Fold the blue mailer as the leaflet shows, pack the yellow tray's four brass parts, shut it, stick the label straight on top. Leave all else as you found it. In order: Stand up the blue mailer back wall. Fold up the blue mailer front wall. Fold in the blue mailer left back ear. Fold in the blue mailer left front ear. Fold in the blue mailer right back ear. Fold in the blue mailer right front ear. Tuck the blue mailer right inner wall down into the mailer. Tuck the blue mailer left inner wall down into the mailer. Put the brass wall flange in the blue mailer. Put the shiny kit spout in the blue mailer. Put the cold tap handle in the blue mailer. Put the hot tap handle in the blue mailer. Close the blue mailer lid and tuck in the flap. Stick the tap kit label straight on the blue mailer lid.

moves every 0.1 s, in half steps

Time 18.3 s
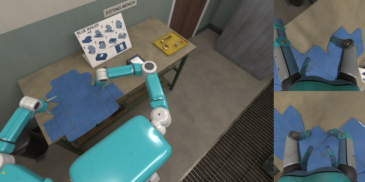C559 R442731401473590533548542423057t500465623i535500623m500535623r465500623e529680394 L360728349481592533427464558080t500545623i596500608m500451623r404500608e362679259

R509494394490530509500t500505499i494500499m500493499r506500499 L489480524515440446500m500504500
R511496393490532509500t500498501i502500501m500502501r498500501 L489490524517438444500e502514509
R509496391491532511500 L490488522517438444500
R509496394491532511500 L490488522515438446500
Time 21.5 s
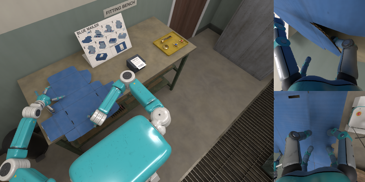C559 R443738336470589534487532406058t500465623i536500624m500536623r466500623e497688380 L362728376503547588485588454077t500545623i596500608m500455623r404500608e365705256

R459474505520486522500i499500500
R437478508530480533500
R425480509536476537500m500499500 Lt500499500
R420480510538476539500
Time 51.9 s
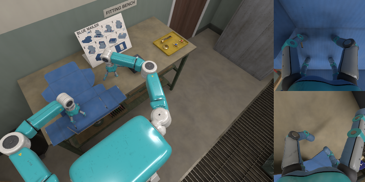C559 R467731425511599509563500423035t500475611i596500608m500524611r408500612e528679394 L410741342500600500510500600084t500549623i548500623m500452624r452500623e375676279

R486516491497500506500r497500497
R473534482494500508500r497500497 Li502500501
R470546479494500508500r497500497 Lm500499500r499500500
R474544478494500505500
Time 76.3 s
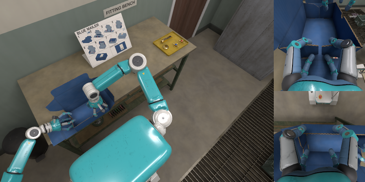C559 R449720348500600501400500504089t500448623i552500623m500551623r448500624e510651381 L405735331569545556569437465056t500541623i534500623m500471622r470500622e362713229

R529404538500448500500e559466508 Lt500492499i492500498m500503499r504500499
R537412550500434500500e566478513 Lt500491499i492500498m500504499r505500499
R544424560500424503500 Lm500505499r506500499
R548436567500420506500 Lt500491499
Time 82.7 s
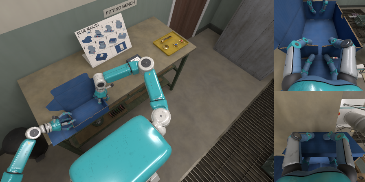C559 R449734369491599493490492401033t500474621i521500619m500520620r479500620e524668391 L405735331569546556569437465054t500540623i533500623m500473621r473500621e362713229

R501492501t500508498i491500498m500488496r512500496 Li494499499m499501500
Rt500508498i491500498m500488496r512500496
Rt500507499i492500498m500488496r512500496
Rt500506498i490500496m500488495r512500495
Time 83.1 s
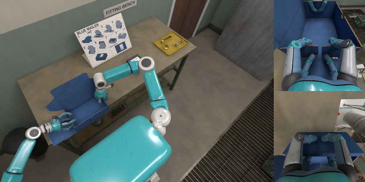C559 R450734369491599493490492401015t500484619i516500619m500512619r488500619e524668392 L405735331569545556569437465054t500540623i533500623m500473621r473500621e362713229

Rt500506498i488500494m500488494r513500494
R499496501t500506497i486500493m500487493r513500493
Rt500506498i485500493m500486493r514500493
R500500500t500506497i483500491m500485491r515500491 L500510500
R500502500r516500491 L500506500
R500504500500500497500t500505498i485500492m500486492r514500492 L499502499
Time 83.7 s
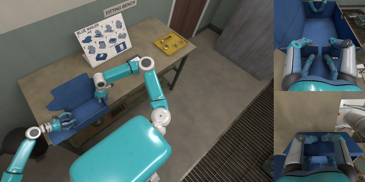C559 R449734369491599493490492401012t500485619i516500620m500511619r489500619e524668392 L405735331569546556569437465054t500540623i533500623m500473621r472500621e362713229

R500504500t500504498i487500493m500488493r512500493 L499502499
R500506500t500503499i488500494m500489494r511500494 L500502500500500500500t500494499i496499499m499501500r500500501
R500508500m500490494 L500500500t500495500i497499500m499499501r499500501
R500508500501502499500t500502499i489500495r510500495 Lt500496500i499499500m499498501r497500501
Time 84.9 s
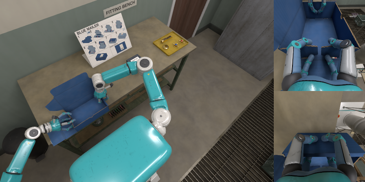C559 R449734369494600496490495401012t500485619i516500619m500511619r490500618e522668391 L405734331569546556570437465057t500539623i534500623m500469622r467500622e362712229

R503520500 Lt500497500i498498500m499503500r503499500
R501522499500500497500 L499496501i498498500m499502500r501499500
R503522500500502497500 L500494503i498499500m499500500r500499500
R503520500500502497500 Lt500499500i499499500m499499500
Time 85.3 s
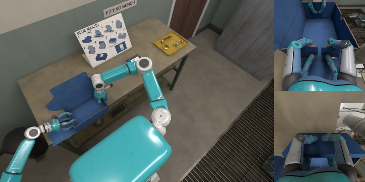C559 R449735369495600497490496401012t500485619i516500619m500510618r490500618e521668391 L405734331569546555570437465054t500537624i533500623m500470623r467500623e362712229

Li500499500m499498500
R503520500 Lt500498499i499499500m499500500
hold
Lm500500501
Lt500499500
hold
L500500503m500499500
hold
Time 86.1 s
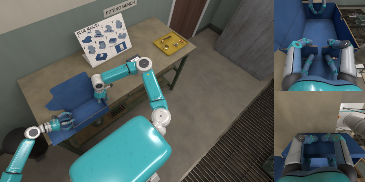C559 R449735369495600497490497401012t500485619i516500619m500510618r490500618e521668391 L405734331569546556570437465053t500536623i533500623m500470623r467500623e362712229

hold
hold
L493494495
Ri491500496m500494497r507500497 L485488489
L477488483
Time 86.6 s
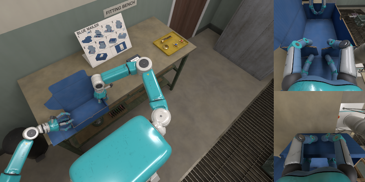C559 R449735369496600497490496401012t500485619i516500619m500510618r490500618e521668391 L403733330569546556570437465053t500535623i532500623m500469623r467500623e361711228

Ri491500497 L473490479t500501500i503500500m500495500r497500500
Rr506500497 L473482479
Rm500494498 L481480485
Rr506500498 L492486494m500499500
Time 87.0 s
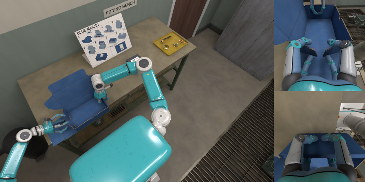C559 R449735369495600497490496401012t500485619i516500620m500510618r490500618e521668391 L398729326569546556570437465058t500536623i535500623m500464623r465500623e361709224

hold
L500498500
R500498500500500500500
hold
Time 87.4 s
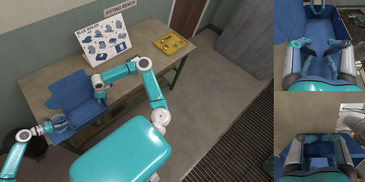C559 R449735369496600497490497401013t500484620i516500620m500510619r490500619e521668391 L398729326569546556569437465058t500536623i535500623m500464623r464500623e361709224

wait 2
Rr507500496
R501504499
R503514497 L502494496
R504520496499500499500r506500497 L500482492
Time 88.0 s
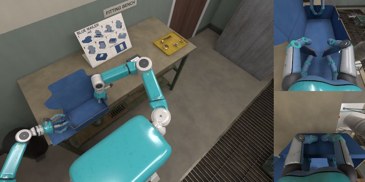C559 R449735369495600497490497401012t500484619i516500620m500510619r490500619e521668391 L398728325569546556570437465058t500536623i535500623m500464623r464500623e361709223

R504520496 L495460488
R504520496 L495438491t500501500i501500500m500499500r499500500
L510422493503500500500
R504520496 L531424499506500500500
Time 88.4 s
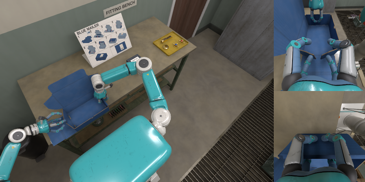C559 R449736369496600497490497401012t500484619i516500620m500510619r490500619e520668391 L399715324569545556570438464060t500537623i536500623m500464623r464500623e359703222

R504524496500502497500 L566446510511500501500i501500500
R504528496 L591468523518502502500
R503528497502500496500 L602482526523502501500
R503528497 L603488528524500503500e501504543
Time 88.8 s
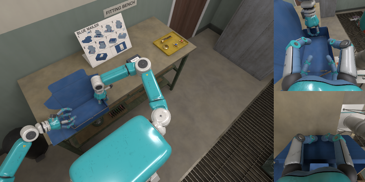C559 R449738369497600499490498401012t500484619i516500620m500510619r490500619e519669390 L418708328569538561570444456060t500537623i537500623m500464623r464500623e359703227

R501526499502500496500 L603490530521500502500
R501526499 L603490533520500501500
R501526499502500496500 L602496537514500501500
R501526499 L597504541510500502500
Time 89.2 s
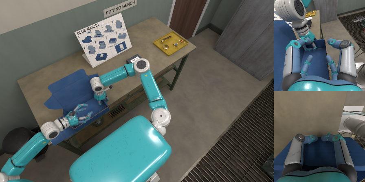C559 R449741369499600500490500401012t500484619i516500620m500510619r490500618e518671390 L440707336569531565571451449060t500537623i537500623m500464623r464500623e360702241

L594508547506498500500
L591512550
L581516551
L569520546
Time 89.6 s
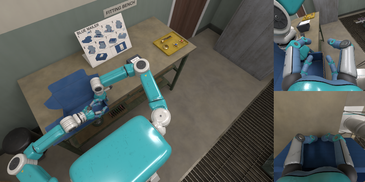C559 R449741369499600500490500401012t500484619i516500620m500510619r490500618e517671390 L460711346569530566571452448060t500537623i537500623m500464623r464500623e369710262

L553522541
L538518533
L519510518
hold
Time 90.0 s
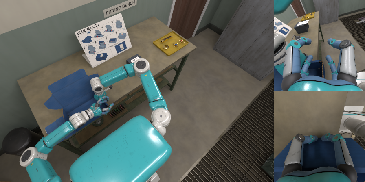C559 R449741369499600500490500401012t500484619i516500620m500510619r490500618e517671390 L467714351569530566571452448060t500537623i537500623m500464623r464500623e377715270

L499498499
hold
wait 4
L499506501
L497514503
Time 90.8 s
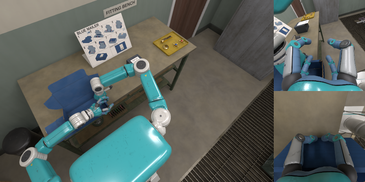C559 R449741369499600500490500401012t500484619i516500620m500510619r490500618e517671390 L467714351569530566571452448060t500537623i537500623m500464623r464500623e377716270

L498516504499498499500
L500516503
L500516503
L500516503
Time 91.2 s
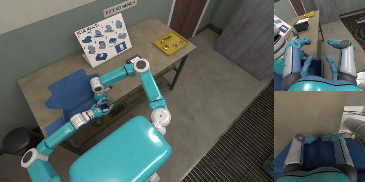C559 R449741369499600500490500401012t500484619i516500620m500510619r490500618e517671390 L466718352569530566571452449060t500537623i537500623m500464623r464500623e377718269

L500516500
L501520499
L503524500m500497501
L504528499
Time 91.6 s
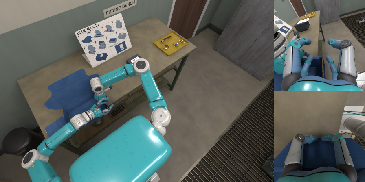C559 R449741369499600500490500401012t500484619i516500620m500510619r490500618e517671390 L466720352568529567571453448056t500537623i537500623m500467622r464500623e377720268

L506528497m500493502
Lm500491502
Lm500489503
Lm500488503
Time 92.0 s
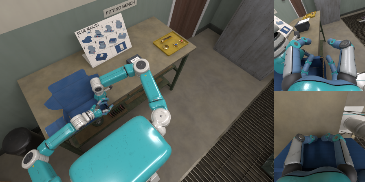C559 R449741369500600500490500401012t500484619i516500620m500510619r490500619e517671390 L465720352568528568572455447054t500537623i537500623m500470621r464500623e377720268

Ri494500497m500496498r504500498 L507520496m500486503
R503504497t500501499i498500499m500499499r501500499 L504502496m500485503
R503496497t500499500i501500500m500501500r499500500 L503482494m500485503
R503492497t500498500i502500500m500502500r498500500 L495462491494500497500m500486502
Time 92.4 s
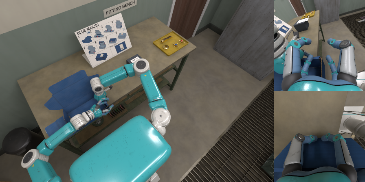C559 R449741369500600500490500401014t500483619i517500620m500511619r489500619e517671390 L466719352568530567572453448062t500537623i537500623m500462624r464500623e377719269

R503490497t500497500i503500500m500503500r497500500 L482446484t500496500i496500500m500501500r504500500
R501488499500498500500t500496500i504500500m500504500r496500500 L461444466496498498500t500495500i495500500m500510499
R501490499t500484502i516500502m500520503r480500503 L440450452489494497500i495500500m500511498r504500500
R500490497500500500500t500480503i522500503m500527504r474500504 L423464448468482491500t500495500i495500500m500507499r504500500
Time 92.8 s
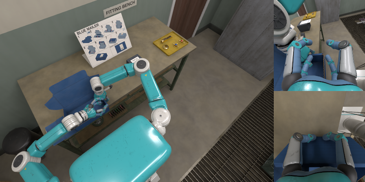C559 R449740369500600500491500400028t500476620i523500620m500518620r482500620e518670390 L457708346567532567572450452055t500532623i533500623m500464624r467500623e370711263

R502488496t500485503i516500503m500522503r479500503 L415478448447470489500m500506499r504500500e455440444
R503468497m500512501 L409486450435462488500t500499500i497500499m500504499r502500500e457428447
R503444497i503500500 L407488452431460487500t500493498i488500497m500512497r511500497
R504424496t500499500e507456493 L407490455430458485500t500498500i497500500m500503500r502500500
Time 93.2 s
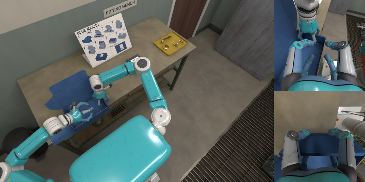C559 R450733369500600500490500400064t500461623i539500623m500539623r462500623e519667390 L437705335554556563573431499043t500528623i527500622m500471622r472500622e361697251

R502414493t500496500i504500500m500504500r495500500 L407490455430458485500t500494498i492500498m500508498r508500498
R490416480500500503500t500488500i512500500m500512500r487500500 L407492455431454484500t500503501i505500501m500497501r496500501
R476426465501500504500t500484500i516500500m500517500r483500500 L407496455436450486500i505500501r496500501
R460442447502500509500t500487500i513500500m500513500r487500500 L410502455440442487500
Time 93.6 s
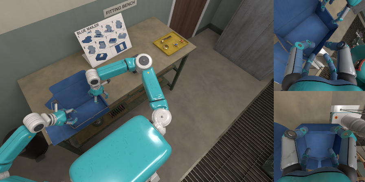C559 R448718366499600500490500400079t500454623i546500623m500546623r454500623e518658387 L419704326544576548558435550038t500526622i524500622m500475622r475500622e358685242

R448460437502500511500 L413506455447434489500m500498501r498500501
R445478439501500510500r497500500e448486472 L419510455454426494500
R446490446500500508500e452492474 L423512460458422498500
R450498451498498507500e452498474 L425516460460422498500
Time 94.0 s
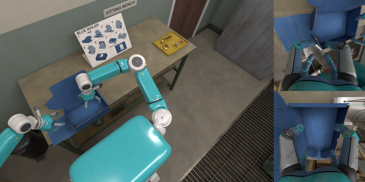C559 R437711354492600501490500400098t500444623i555500623m500555623r444500623e507654381 L400707316530589534516460590044t500529623i528500623m500471623r471500623e357677233

R448500452498498507500 L427516461462422500500
R448500452498500507500 L425516462462420500500
R448500452500500508500 L428520465462420500500
R453500457500500508500 L443538479466420498500
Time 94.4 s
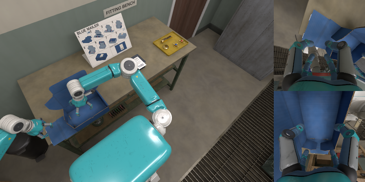C559 R426711343487599500491499400098t500444623i556500623m500556623r444500623e497655375 L383711308514597519460488591044t500529623i528500623m500471623r471500623e357673229

R459500464498500507500 L462558497472420499500
R477500480 L484578518480424499500
R493498493 L501586531489432499500
L507576529493448501500
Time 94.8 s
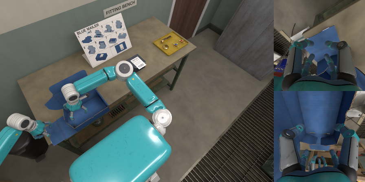C559 R418712337483599499491498400098t500444623i556500623m500556623r444500623e492656372 L376728309508599507414504551044t500529623i528500623m500471623r471500623e357678235

L508558520496464501500
L504542510499480501500
L503532503
L501528499
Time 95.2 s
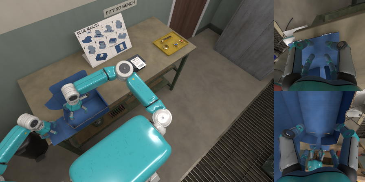C559 R418711337483599499491498400098t500444623i556500623m500556623r444500623e492656372 L377738312506600505406504535044t500529623i528500623m500471623r471500623e357684238

L501524499
L500514500
Li501500501
hold
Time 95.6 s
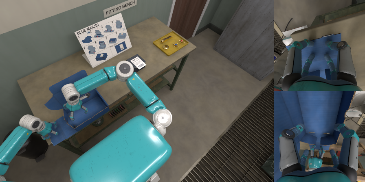C559 R419711337483599499491498400098t500444623i556500623m500556623r444500623e492656372 L377741312506600506406503535044t500528623i528500622m500471623r471500623e357685239

Li501500502
R496500498
R475506487497500500500
R453516478496500501500
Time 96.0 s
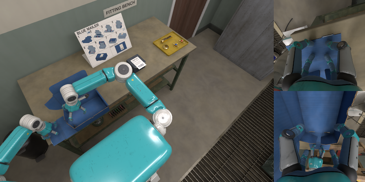C559 R415713335483599498491496400098t500444623i556500623m500556623r444500623e490657370 L377741312506600505406503535044t500528623i528500622m500471623r471500623e357685239

R439530472493500501500e455526462 Li502500503
R440544473493500501500e452534460 Lt500501501e500498497
R460556483494500500500e466540474
R483564494496500498500e485538492
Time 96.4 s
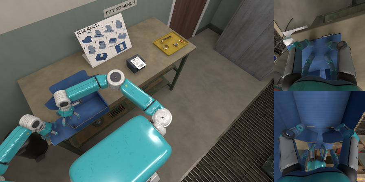C559 R406721330483598494491492401098t500444623i556500623m500556623r444500623e481664363 L377741312506600505406504535044t500529623i528500623m500471623r471500623e357684239

R501564504496500498500
R512556510494500500500
R523538520494500500500 Li503500503
R533522527493500501500
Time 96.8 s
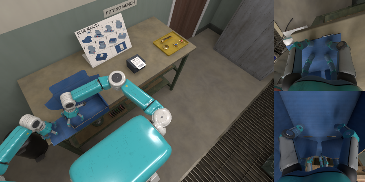C559 R408733332484598490491488401099t500444623i556500623m500556623r444500623e483671367 L377741312506600505406504535044t500529624i528500623m500471623r471500623e357684239

R538514530494500503500 Li504500503
R535514530494500503500 L500508500
R523520520 L499494499t500500499i504500502
R511524509 L496480493i504500502
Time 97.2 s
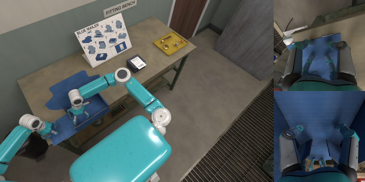C559 R414737338482597486491484402099t500444623i556500623m500556623r443500623e490674374 L377741312506600505406504535045t500529624i528500624m500471623r471500623e357684239

R504524502m500500501 L494470478i504500501
R501522499 L496470463499502501500i499500499
R501524499r501500501 L493480442496502504500i498500498
R503524500i501500501 L488490422496502504500
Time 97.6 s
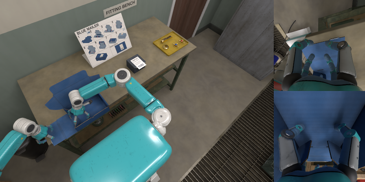C559 R415739338483598487491485402100t500443623i556500622m500557624r443500623e490675374 L375735302504600504407503536044t500529623i529500624m500471623r471500623e357680232

Rm500499500 L486494407494504505500i499500499
L489494405494504505500
Rr501500500 L490492406494504505500
Ri501500502 L489494410494502505500
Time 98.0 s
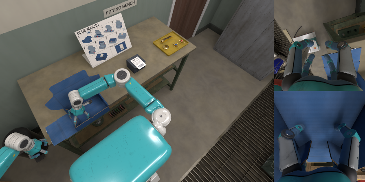C559 R415739338484598487491486401099t500443623i556500622m500556624r444500624e489675374 L373734281501600500408501538044t500529623i529500623m500471623r471500623e359674213

Rt500501501 L489494426494502505500
L493494444494502503500
L496496471
Rt500501500m500500499
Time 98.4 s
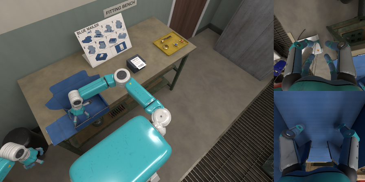C559 R415739338484598487491486401099t500443623i556500623m500556624r444500624e489675374 L371734271499600497408500539044t500529623i529500623m500471623r471500623e362670202

Rr500500499
Ri502500501
Ri502500502
Rr499500500 L500498500
Lt500502501i503500501m500498501r496500501
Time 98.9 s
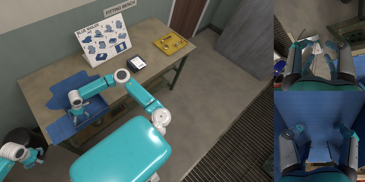C559 R415739338484598487491485402099t500444623i555500623m500556623r445500623e489675374 L371734271499600497408500539044t500529623i529500623m500471623r471500623e362670202

Ri503500501 Lt500512504i514500503m500487503r486500503
Ri504500501r499500500 Lt500527504i538500501m500472503r462500501
Lt500534500i557500489m500465500r444500489
Rm500501501 Lt500529497i551500483m500468497r449500483
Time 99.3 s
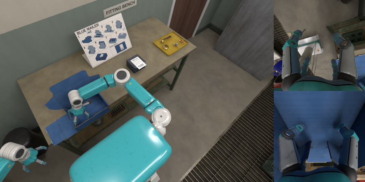C559 R415739338485598487491485402099t500444623i555500623m500556623r444500623e489675374 L371734271499600497408500539105t500560626i574500622m500441627r426500622e363670202

Ri505500501
Lt500510497i514500490r487500491
Lr495500495
Rm500499500 Lt500501499
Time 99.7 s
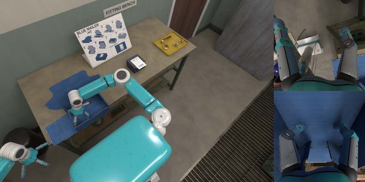C559 R415739338485598487491485402100t500444623i555500623m500557623r444500623e489675374 L371734271499600497408500539126t500573623i595500609m500427624r406500610e363670202

Ri506500500 L505506490501494501500t500490500m500508499r498500498
L510520469503486500500t500487500m500512499
Rm500499500 L513538461509480498500t500488500m500510499
Rm500499500 L516554467517478495500t500492500m500510500
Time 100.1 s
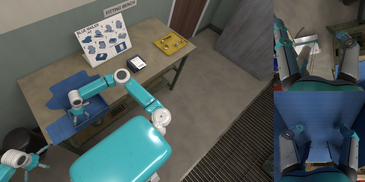C559 R415739338484598487491485402099t500444623i555500623m500556623r444500623e489675374 L374740265500600502404499528107t500560623i596500609m500439623r404500608e365668196

Ri507500501 L515564481523482493500t500494500m500512500
Rm500499500r500500501 L514566495526488493500t500495500m500512500
L513568505529490496500t500495500m500511500
L512568508530490494500t500494500m500512497
